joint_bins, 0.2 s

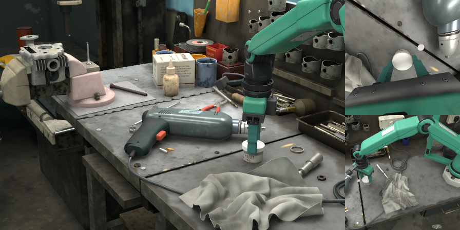R joints 57 51 69 60 -57, 325 -495 44, 0 0 -100, 0 -100 0, 51. Camera 230 610 561, 23 -90 -38, -97 -25 0

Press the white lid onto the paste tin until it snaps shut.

128 130 128 126 128 96
